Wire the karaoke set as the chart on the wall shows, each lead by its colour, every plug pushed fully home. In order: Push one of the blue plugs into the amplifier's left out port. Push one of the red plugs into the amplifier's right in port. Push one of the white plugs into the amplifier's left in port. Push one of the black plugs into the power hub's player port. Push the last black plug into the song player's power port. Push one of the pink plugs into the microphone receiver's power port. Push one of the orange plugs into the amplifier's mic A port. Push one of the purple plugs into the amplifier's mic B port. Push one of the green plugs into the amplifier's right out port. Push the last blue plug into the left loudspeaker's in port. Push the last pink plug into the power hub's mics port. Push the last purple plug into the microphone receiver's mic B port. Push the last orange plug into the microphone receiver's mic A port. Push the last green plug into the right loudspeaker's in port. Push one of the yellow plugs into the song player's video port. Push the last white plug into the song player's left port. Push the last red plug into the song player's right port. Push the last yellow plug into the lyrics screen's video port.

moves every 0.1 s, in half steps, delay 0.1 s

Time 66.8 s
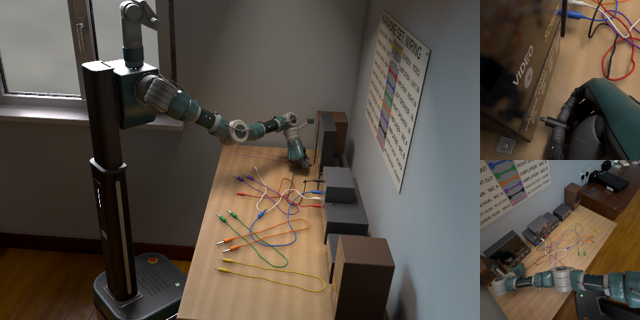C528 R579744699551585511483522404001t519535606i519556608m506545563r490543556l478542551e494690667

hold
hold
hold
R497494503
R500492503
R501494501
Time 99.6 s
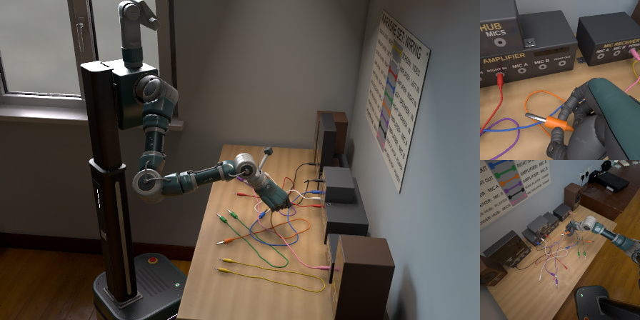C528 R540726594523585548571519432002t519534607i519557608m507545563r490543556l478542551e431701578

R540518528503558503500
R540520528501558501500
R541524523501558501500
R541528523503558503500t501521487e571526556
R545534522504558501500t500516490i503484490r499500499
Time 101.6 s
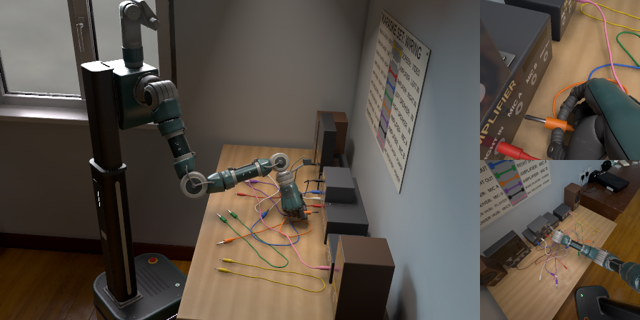C528 R564743603551584517493524403003t518533607i519557608m507545562r489543555l478542551e461714605

R503500497500512503500
R508500494502522504500
R507500495500516503500
R501498499499506501500
hold
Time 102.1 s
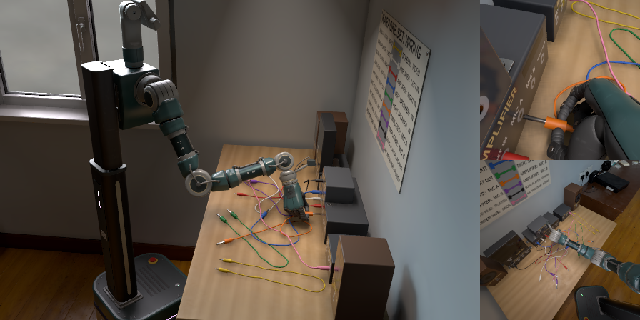C528 R566744602551585512483524404003t518533607i519557608m507545562r489543555l478542551e465713608

hold
R500498500
R504498498
R507498498
R506496500
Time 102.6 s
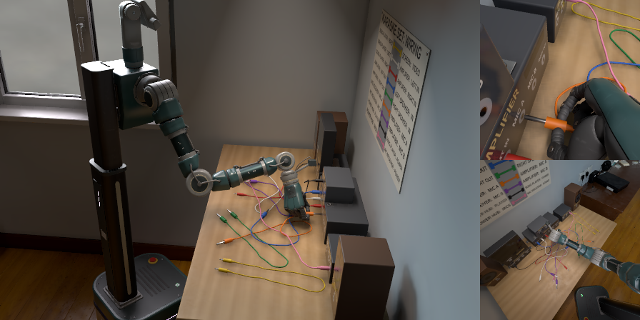C528 R567744602551585512483524404003t518533607i519557608m507545562r489543555l478542551e466713609

R506494500e510492495
R506494500e511492494
R503496500
Rt502511494m500500501
hold
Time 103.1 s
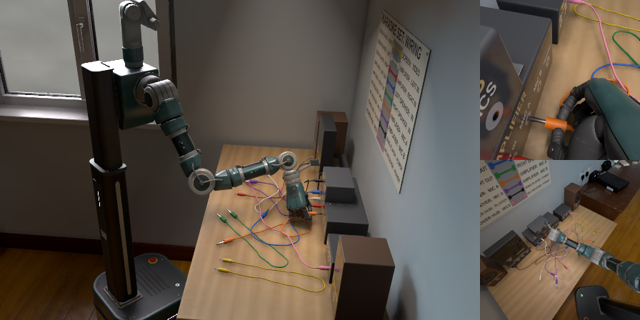C528 R569743602551585512483524404003t518533607i519557608m507545562r489543555l478542551e467712608

hold
R504496501
R511494499
R514494499
R514494499t502512494i501489494
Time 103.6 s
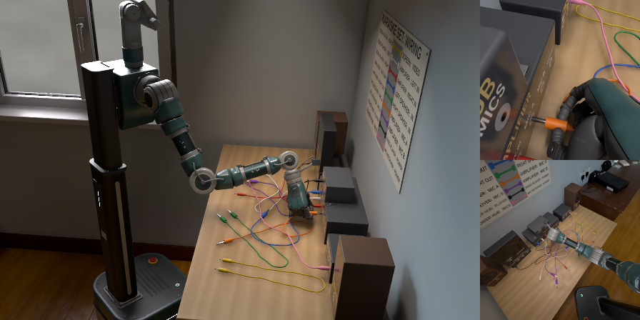C528 R570742602551585512483524404003t518533607i519557608m507545563r489543555l478542551e469711609

R514494499500500497500t503514492i502487492
R515496498501502496500t503516491i503485491
R510498501501502496500t503518490i504484490
R509496502t504520488i504482488
R510496504498500496500t504522487i504480487
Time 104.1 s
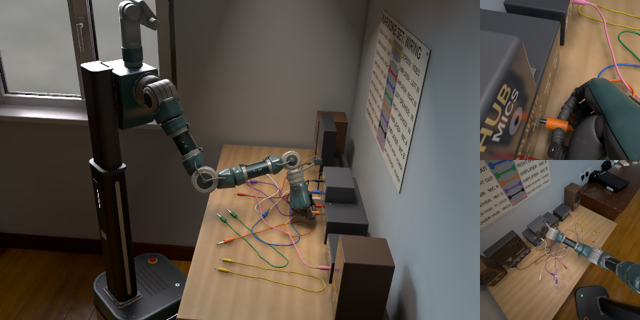C528 R572742602552584512482524405002t518534606i518557608m507545563r489543555l478542551e471710609

R513496504498502493500
R516496501498502490500t503522487i505480486
R520496499498502490500
R524494497498502490500
R523494499498502490500
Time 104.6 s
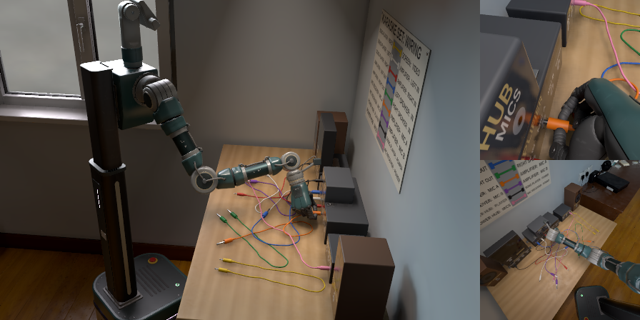C528 R575742602558581510482524405002t516534606i518558608m507545563r489543555l478542551e471711610

hold
hold
hold
R503496500t504519489i504481488m500500501r500500501
R496498499t503510495i502492494m500499505r500499502l501498502
R494498500t503498499i500504498m500501507r501498506l501498507
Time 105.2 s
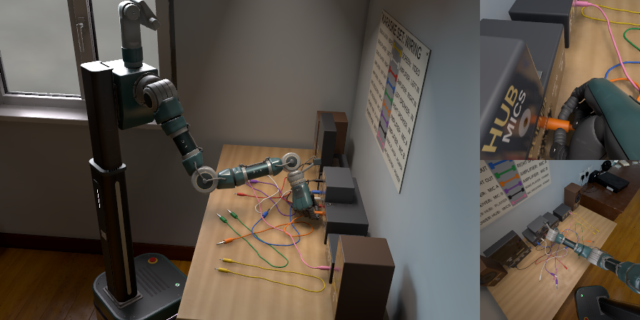C528 R576742602560580509482524405002t516534606i518558608m507545564r489543556l478541551e470711610

R494496500t502493501i499509499m500499509r501498509l501498505
R489486503t501492502i498509500m500499507l500499503
R479472505500496500500t500494501r500500504l500500502
R468462514497478500500t500499500i500502501l500500502
R461456522497458500500e456498447
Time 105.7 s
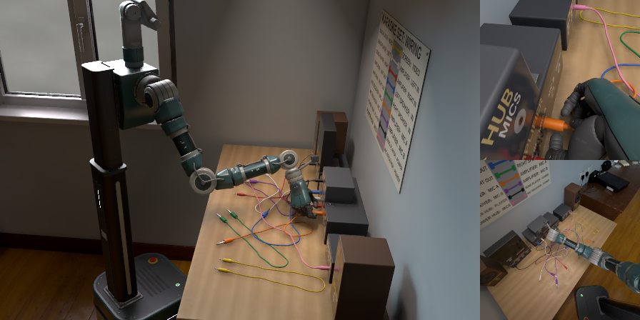C528 R572737603559580512488523404014t517526607i517568608m507544574r490541565l478539558e467712608

R459460528497446500500t500501499i500499500l500500502
R462464527496442502500
R465472530494442500500
R466478534496444499500e458482448
R465482536496444499500e462478450
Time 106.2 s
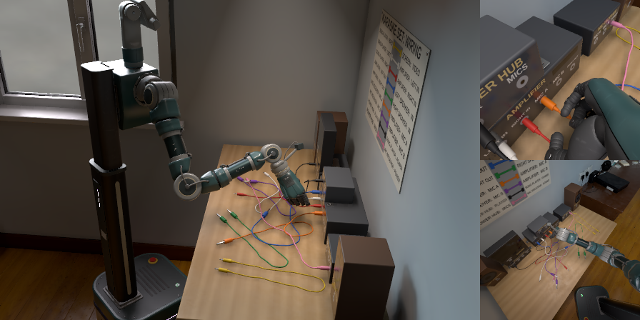C528 R562729612546581536536520409013t517527606i517567608m507544574r490541566l478539560e454710593

R466484534496444499500e466474451
R468486536496444499500
R468488538499444499500
R468490538499444499500
R469492537497444497500
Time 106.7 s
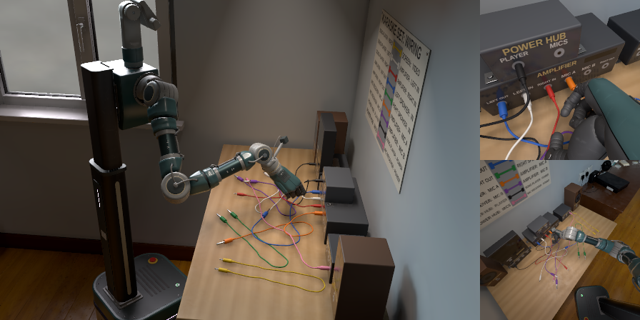C528 R553726622524582552576517438013t517527606i517567608m507544574r490541566l478539560e447703582

R471492538497444497500
R470494540497444497500
R471496541497444497500e505460467
R471498541498444496500e511460470
R472500540498444496500e516466477
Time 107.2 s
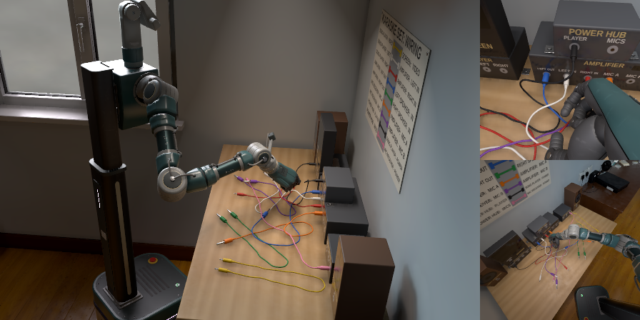C528 R545725632499583555598513483013t517527606i517567608m507544574r490541566l478539560e447693573

R471500541498444496500
R471500541498444496500
R471502541498444496500
R472504540498444496500
R474506541501444496500
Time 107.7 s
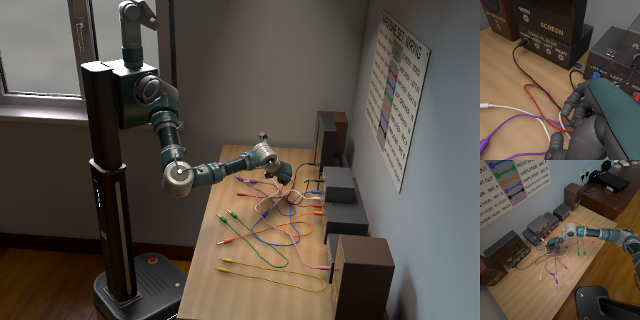C528 R536726642475585547594510532013t517527606i517567608m507544574r490541566l478539560e453688571

R474506541501444496500
R472506543501444496500
R472508543501444496500
R474510541501444496500
R475510540501444496500
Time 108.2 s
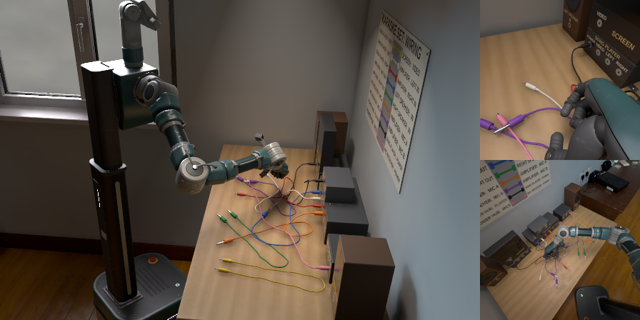C528 R529729652458585531566506574013t517527606i517567608m507544574r490541566l478539560e465686575

R474512538501444496500
R474514538503444497500
R475516537503444497500
R478518537503444497500
R476522535504446498500
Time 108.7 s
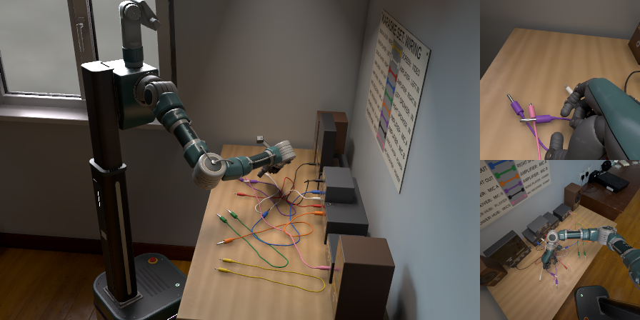C528 R523733661450586508521503598013t517527606i517567608m507544574r490541566l478539560e478687586

R479526532504446498500
R480530528504448498500
R484534521501462499500
R487536515501478499500
R492524506
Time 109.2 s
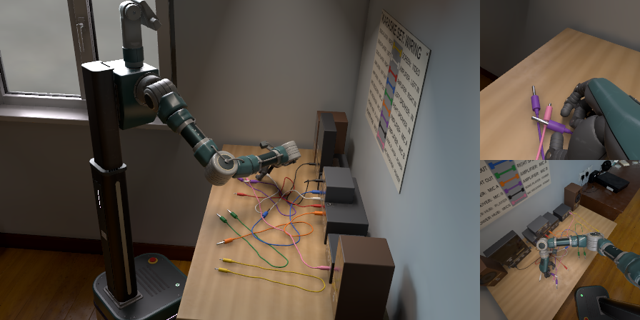C528 R519741667450586491483500599013t517527606i517567608m507544574r490541566l478539560e485693599

hold
hold
hold
R499512507499500504500
R499526513498500509500
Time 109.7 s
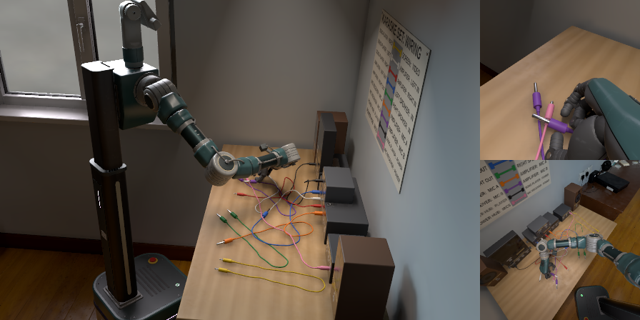C528 R518743667450586491482500598013t517527606i517567608m507544574r490541566l478539560e485694601

R498532514498500509500
R497528506
R496522502
R497516500
R499510501
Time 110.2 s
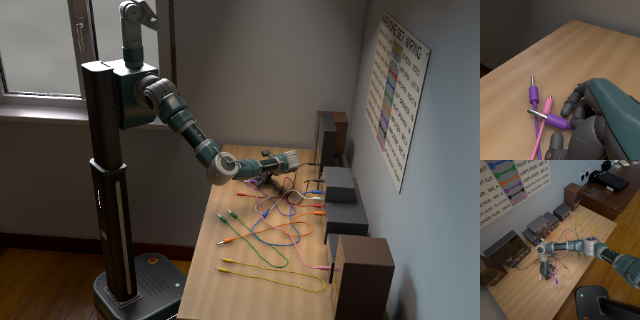C528 R518750669446584490482500598013t517527606i517567608m507544574r490541566l478539560e486697606

hold
R497502500500500500500m499500500r500499501
hold
Rt499502500i500498500
Rt500505500i501496500
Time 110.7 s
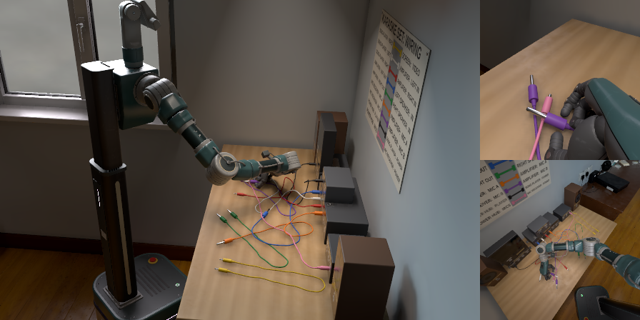C528 R518751669446584491482500598012t518528606i517566607m506543574r490540566l478539560e486697606

hold
Ri500495500
Ri500496500
Rt499501500i500495500
Rt499502500i500495500
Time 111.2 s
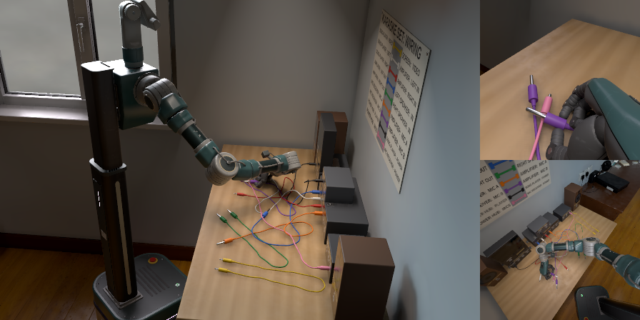C528 R518751669446584491482500598005t518532606i518560608m506543574r490540566l478539560e486697606

Rt500499500i500499500
Rt500507497i501494497m500500499r500501498l501500499
Rt502515492i503487491m501500497r500500497l501500497
Rt502520489i504482488r500500497
Rt502518490m500500497r500500497l501500497
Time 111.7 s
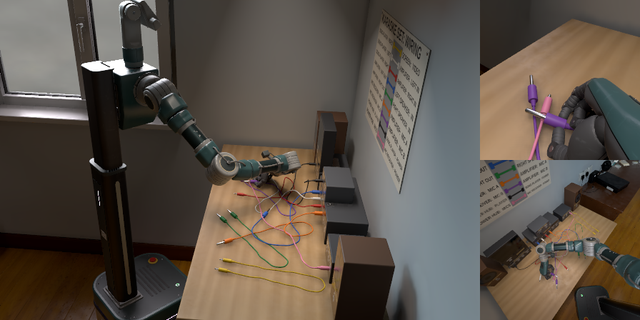C528 R518751669446584491482500598001t518535605i519558606m507543571r490540564l479539557e486697606

Rt502519490i503482489m500500497r500500497
Rm500500497r500500497l500500498
Rm500500497r500500497l500500498
Rm500500497r500500497l500500498
hold
